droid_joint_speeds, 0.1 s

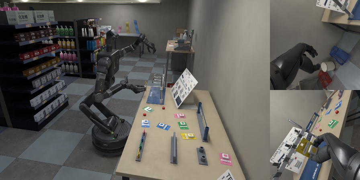R joints -5 28 -37 132 122 66 -17, 419 -173 107, 92 38 -3, 37 -92 -13, 35, tips 15 22 124, 23 72 126, 7 72 125, -10 43 56, -22 42 51. L joints 97 71 -55 119 69 -101 12, 426 381 354, 14 46 -88, -96 28 0, 32, tips 15 -23 124, 24 -70 125, 6 -71 125, -10 -40 66, -21 -39 59. Torso joints 280. Base. Camera 657 -1877 827, -17 90 -40, 98 19 1

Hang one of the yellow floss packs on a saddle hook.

[0.53, -0.87, -0.31, -1.29, -1.16, 0.77, 0.42, 0.79, 0.000, 0.000, 0.000, 0.000, 0.000, 0.000, 0.000, 0.000, 0.000, 0.000, 0.000, 0.000, 0.000, 0.000, 0.000, 0.03, -0.02, 0.01, -0.01, 0.01, -0.03, 0.00, 0.67, 0.000, 0.000, 0.000, 0.000, 0.000, 0.000, 0.000, 0.000, 0.000, 0.000, 0.000, 0.000, 0.000, 0.000, 0.000, -0.008, 0.000, 0.000, 0.00]
